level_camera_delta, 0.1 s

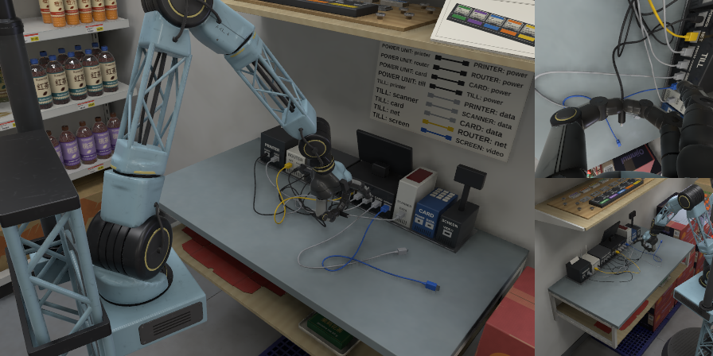R 221 740 1127, 33 92 21, 67 -38 64, 0, tips 0 -13 158, 30 95 176, 0 7 161, -30 95 176. Base. Camera 851, 1 49 87, 100 -2 0

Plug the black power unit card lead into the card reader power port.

R517501501501482500501t500519487i500500500m500471477r500500500 B500500500
